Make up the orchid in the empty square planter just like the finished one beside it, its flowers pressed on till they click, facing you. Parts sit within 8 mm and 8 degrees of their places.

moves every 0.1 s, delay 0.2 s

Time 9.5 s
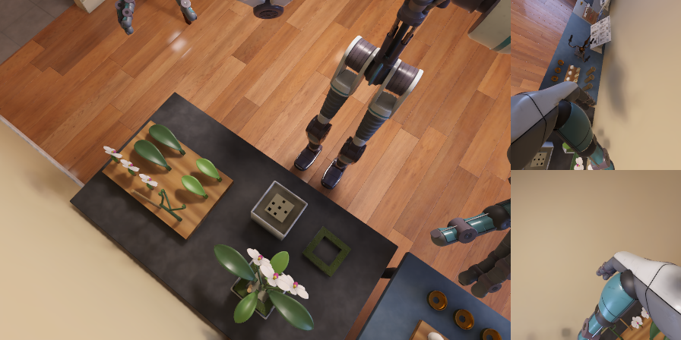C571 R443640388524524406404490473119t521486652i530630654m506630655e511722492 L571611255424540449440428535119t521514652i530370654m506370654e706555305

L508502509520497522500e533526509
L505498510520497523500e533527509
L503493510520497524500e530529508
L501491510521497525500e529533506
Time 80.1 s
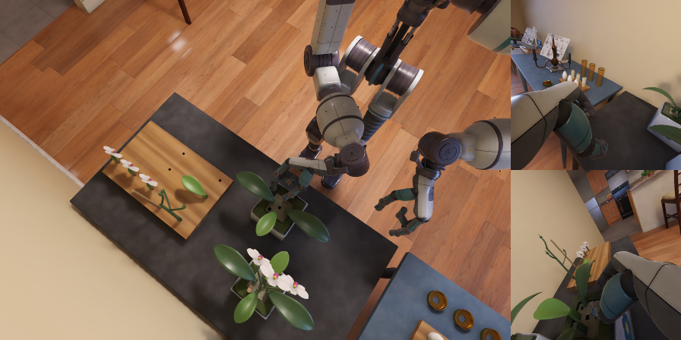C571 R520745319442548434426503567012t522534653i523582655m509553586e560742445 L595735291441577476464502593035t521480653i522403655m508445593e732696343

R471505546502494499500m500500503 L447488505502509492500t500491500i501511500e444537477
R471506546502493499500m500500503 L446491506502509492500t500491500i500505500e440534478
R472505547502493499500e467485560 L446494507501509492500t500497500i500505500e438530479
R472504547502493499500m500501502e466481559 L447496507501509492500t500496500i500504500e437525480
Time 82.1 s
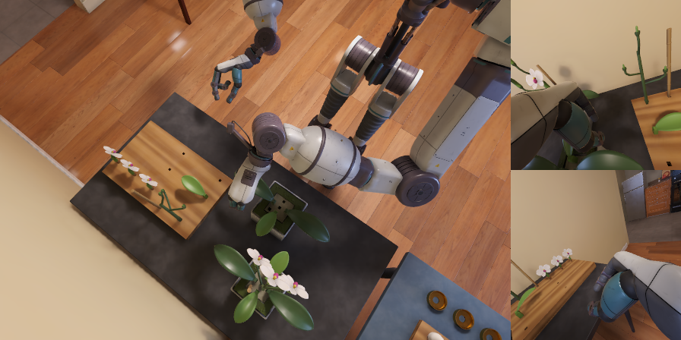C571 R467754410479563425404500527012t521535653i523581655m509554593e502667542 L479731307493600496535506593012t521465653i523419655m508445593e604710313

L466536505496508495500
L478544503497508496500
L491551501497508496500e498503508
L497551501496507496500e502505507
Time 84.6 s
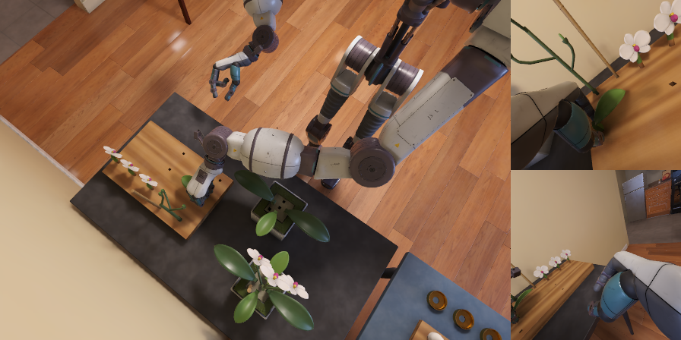C571 R467754411478562425404499527012t521535653i523581655m509554593e504667542 L454771317506599486556508583012t521465653i523419655m508445593e578701323

Lt500496500i500504500
Lt500496500i500504500
Lt500496500i500504500
Lt500496500i501504500
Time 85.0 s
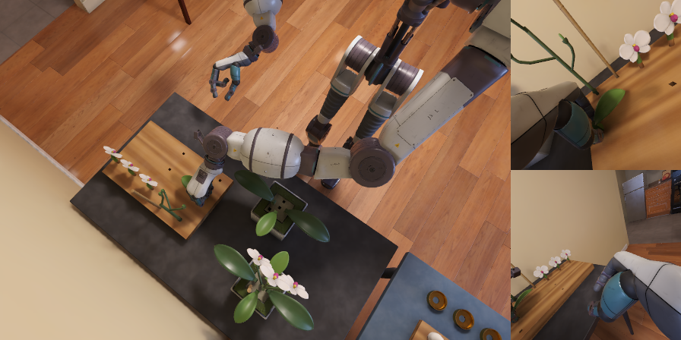C571 R467754411478562425404499527012t521535653i523581655m509554593e504667542 L454771317506599486556508583004t522459653i524424655m508445593e578701323

Lt500496500i501504500
Lt500498499i500502499m500500499
Lt501492497i501507497m500500497
Lt501486495i502513495m500501496
Lt501485495i502514495m500500496
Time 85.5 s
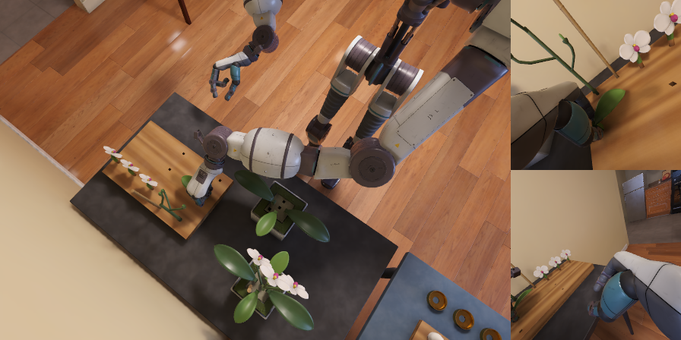C571 R467754411478562425404499527012t521535653i523581655m509554593e504667542 L454771317506599486556508583000t522456653i524427654m508445592e578701323

Lm500500496
Lm500500496
Lt502487496m500500496
Lm500500496
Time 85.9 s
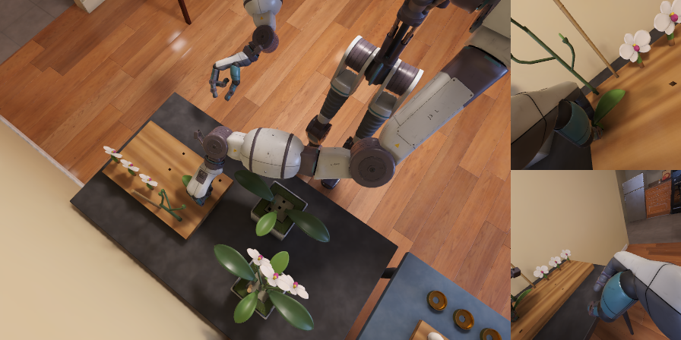C571 R467754411478562425404499527012t521535653i523581655m509554593e504667542 L454771317506599486556508583000t521454652i524428654m508445587e578701323

hold
L500498500m500500496
L500491500e498492492
L500481500m500500497e498489488
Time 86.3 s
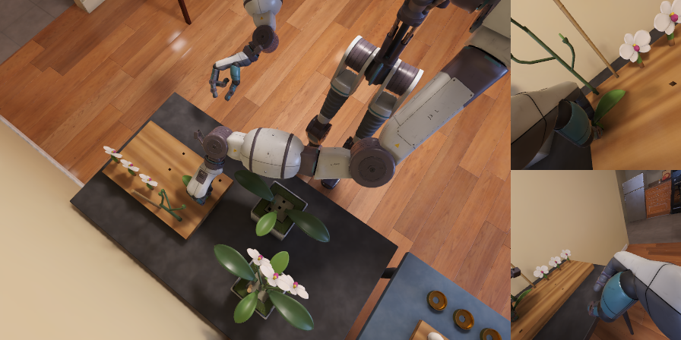C571 R467754411478562425404499527012t521535653i523581655m509554593e504667542 L455771317507599486556508583000t521454652i524428654m508445581e578701323

L500471500500503500500m500499498e502489485
L503466500500506500500e507490482
L509459498500511500500e516489472
L516458498501515500500e525488465
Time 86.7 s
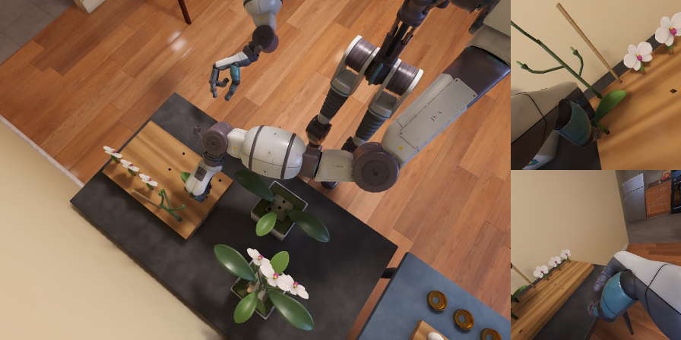C571 R467754411478562425404499527012t521535653i523581655m509554593e504667542 L455760317505599485559509580000t521454652i524428654m508444579e579696316

L520460497501517500500e530487463
L521459496500518500500e530484465
L520462496501519500500e530483467
R500500501 L520465497501519500500e530482469
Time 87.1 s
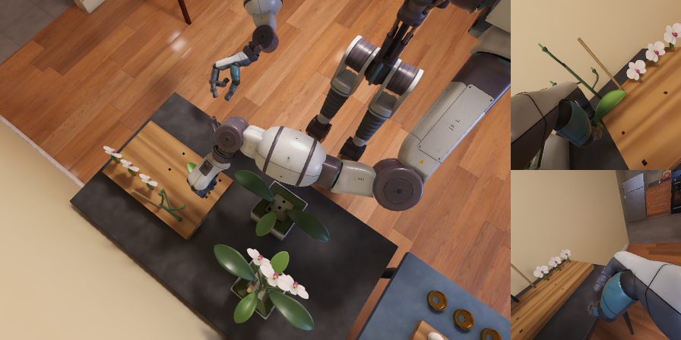C571 R467754411478562425404499527012t521535653i523581655m509554593e504667542 L462742316501599484577510563000t521454652i524428654m508444579e591690301

L521467497501518500500e530481471
L523468496501518500500
L525471495501519500500
L528475495502519500500
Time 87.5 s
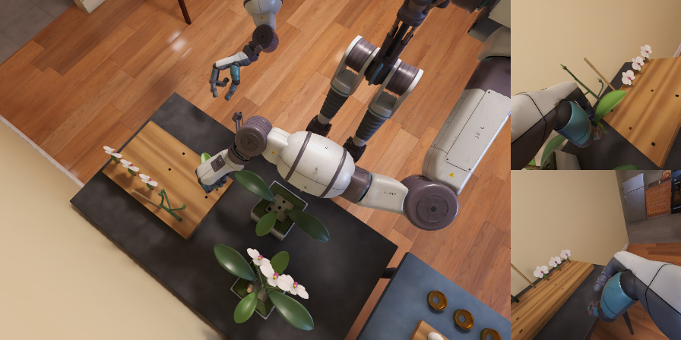C571 R467754411478562425404499527012t521535653i523581655m509554593e504667543 L471727315496599484591510540000t521454652i524428654m508444579e604682289

L531479495502518500500
L533484494501518500500
L536492493501519500500e543481480
L537498493502519500500
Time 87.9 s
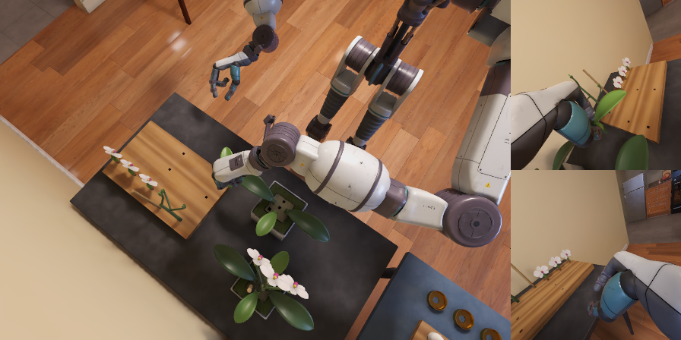C571 R467754411478562425404499527012t521535653i523581655m509554593e504667543 L484718313491599487599511513000t521454652i524428654m508444579e621675279

L539504493502518500500
L539507493501518500500
L538512493501518499500
L537517492502519499500
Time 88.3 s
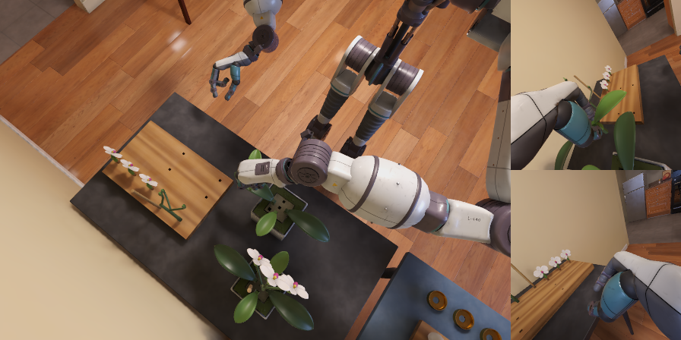C571 R467754411478562425404499527012t521535653i523581655m509554593e504667543 L500718311487599490598511486000t521454652i524428654m508444579e640668273

L537522493502519500500
L536525493501517500500
L531527494501515499500t503487496
L523527494501513499500
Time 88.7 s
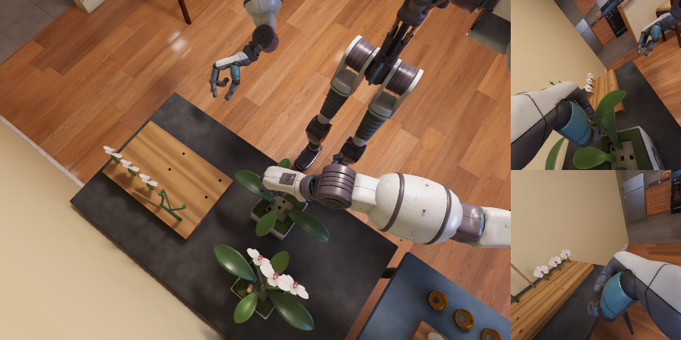C571 R467754411478562425404499527012t521535653i523581655m509554593e504667543 L516727308485599494591512460000t521454652i524428654m508444579e656664272

L513526497501508499500
L505521499501504499500e501503502
L501512500
hold
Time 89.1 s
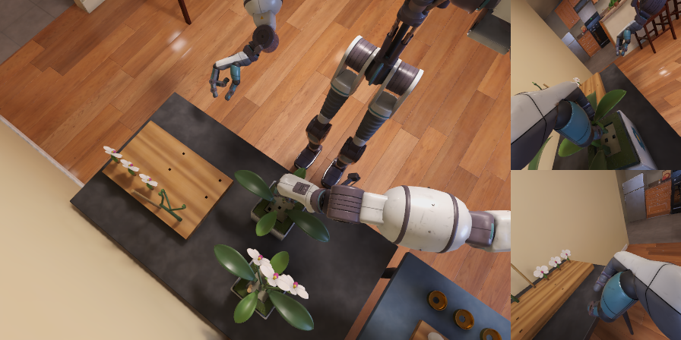C571 R467754411478562425404499527012t521535653i523581655m509554593e504667543 L523737307485599498585511448000t522454652i524428654m508444579e660665272

L500501500
hold
hold
hold
L500501499
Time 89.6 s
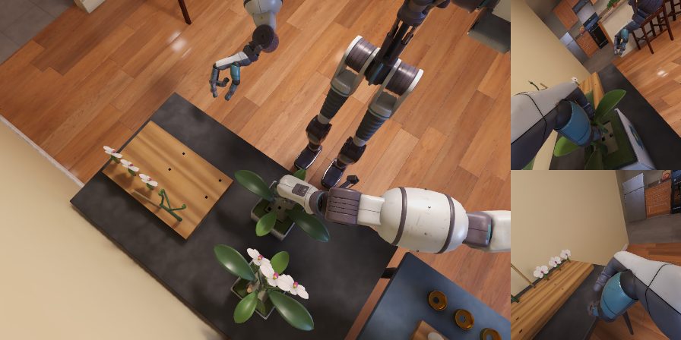C571 R467754411478562425404499527012t521535653i523581655m509554593e504667543 L523738307486599498585511448000t522454652i524428654m508444579e660664273

L500503499500501499500
L500505499500501498500
L500505499
L500505500
L500505501
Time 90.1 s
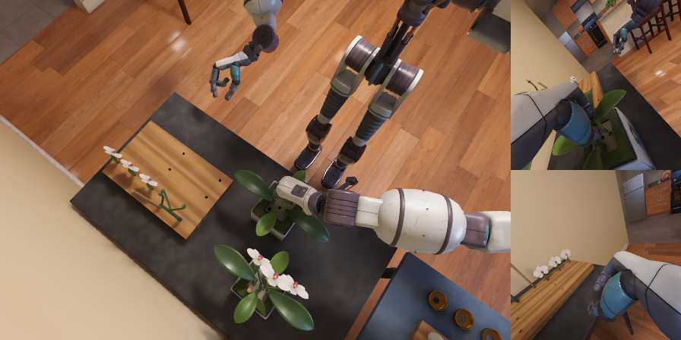C571 R467754411478562425404499527012t521535653i523581655m509554593e504667543 L523740306487599498585510447000t522454652i524428654m508444579e659665273

L500505500
L500505500
L500506500
L500506500
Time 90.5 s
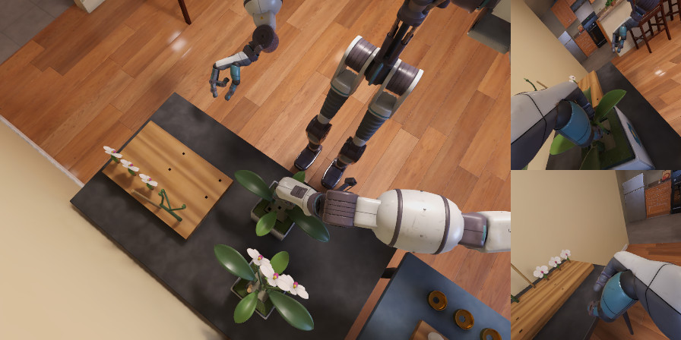C571 R467754411478562425404499527012t521535653i523581655m509554593e504667543 L523742307487599498585510447000t522453652i524428654m508444579e659666273

L500500500
hold
hold
hold
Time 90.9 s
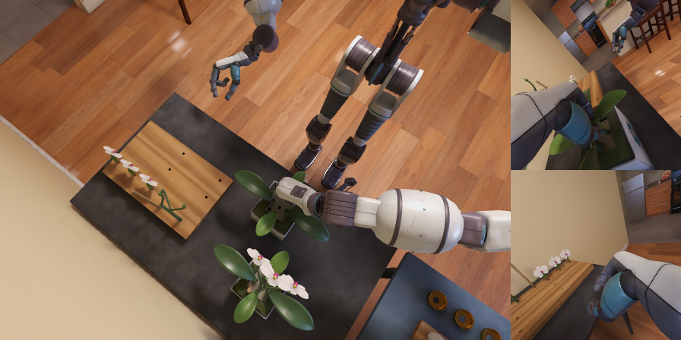C571 R467754411478563425404499527012t521535653i523581655m509554593e504667543 L523742307487599498585510447000t522454652i524428654m508444579e659666273

hold
hold
L500495501
L500492500
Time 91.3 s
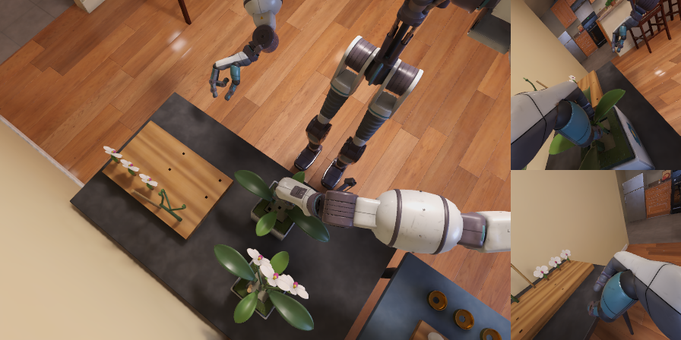C571 R467754411478562425404499527012t521535653i523581655m509554593e504667543 L523742307487599498585510447000t522454652i524428654m508444579e659666273

L500493500
hold
hold
hold
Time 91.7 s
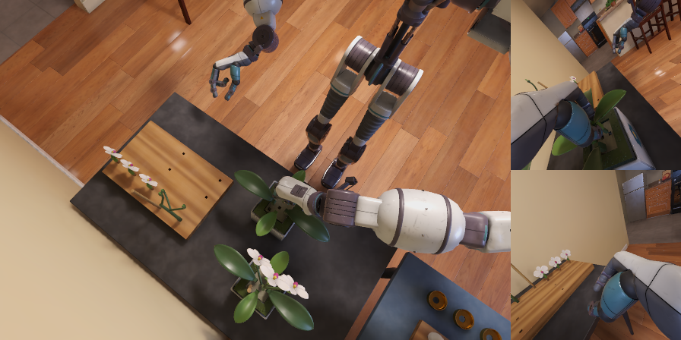C571 R467754411478562425404499527012t521535653i523581655m509554593e504667543 L523739307487599498585510448000t522454652i524428654m508444579e659665273

L500501499
L500503499
L501505500
L501506501
L500506500
L500506500
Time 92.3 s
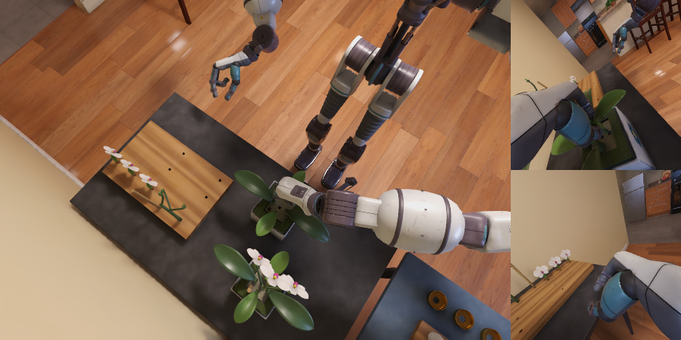C571 R467754411478562425404499527012t521535653i523581655m509554593e504667543 L523741307487599498585510447000t522454652i524428654m508444579e659666273

L500506500
L500506500
L500505500
L500505500
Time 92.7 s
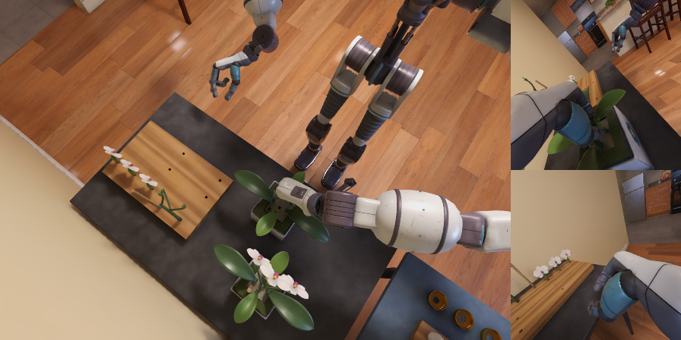C571 R467754411478562425404499527012t521535653i523581655m509554593e504667543 L523743307487599498585510448000t522454652i524428654m508444579e659667273

L500506500
L500506500
L500505500
L500505500
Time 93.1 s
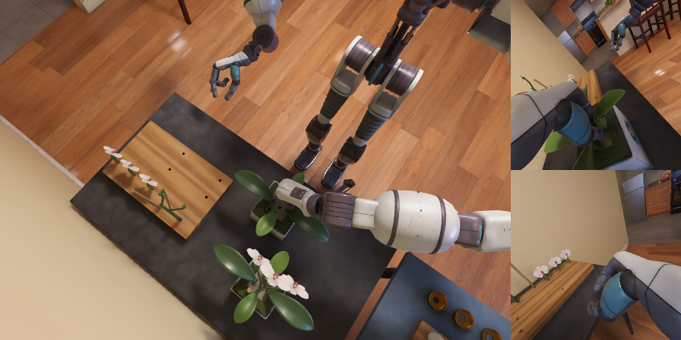C571 R467754411478562425404499527012t521535653i523581655m509554593e504667543 L523746307487599498585510447000t522454652i524428654m508444579e658668274

L500506500
L500506500
L500505500
hold
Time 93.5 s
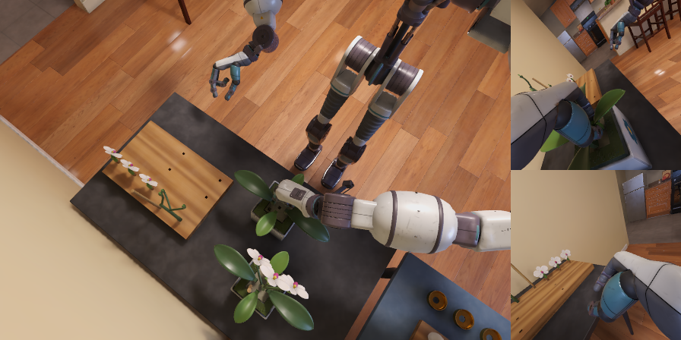C571 R467754411478562425404499527012t521535653i523581655m509554593e504667543 L523748307487599498585510447000t522454652i524428654m508444579e658670274

hold
hold
Lt502490497i501509497
Lt501497499i501503499
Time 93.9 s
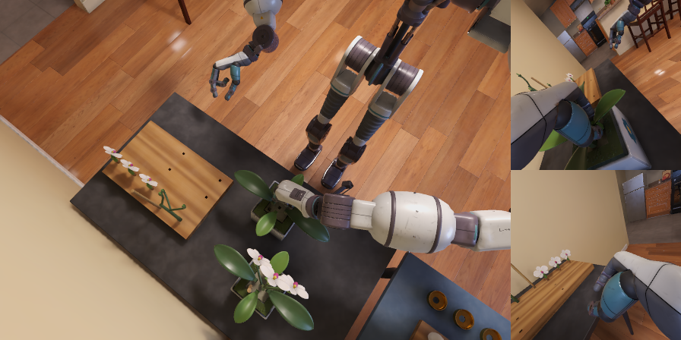C571 R467754411478562425404499527012t521535653i523581655m509554593e504667543 L523749307487599498585510448000t522454652i524428654m508444579e658670275

Lt500501500i500499500
hold
Lt500501500
Li500499500
Lt500503500i499497500
Lt500508500i499493500m500501503
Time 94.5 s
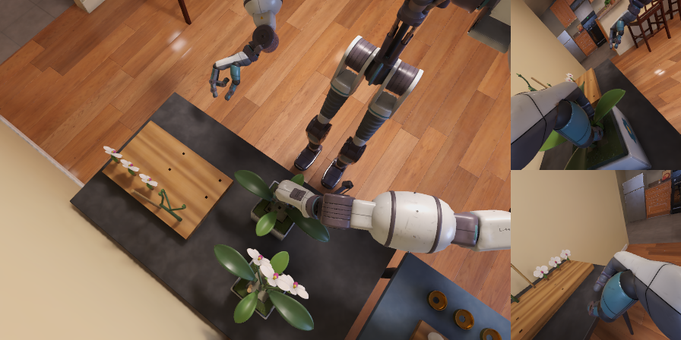C571 R467754411478562425404499527012t521535653i523581655m509554593e504667543 L523749307487599498585510448001t522456653i524426654m508444579e658670275

Lt500509500i499493500m500502505
Lt500506501i499496501m500501509
Lm500500507
Lm500499505
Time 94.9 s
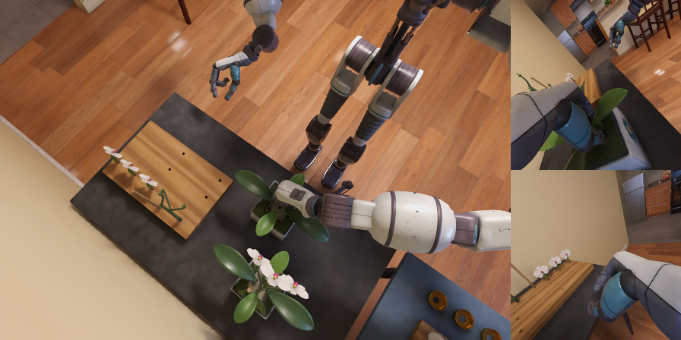C571 R467754411478562425404499527012t521535653i523581655m509554593e504667543 L523749307487599498585510448012t522464653i523419654m508446585e658670275

Lm500500503
Lm500500503
L500498500m500500503
L502488501
L503476501e504487495
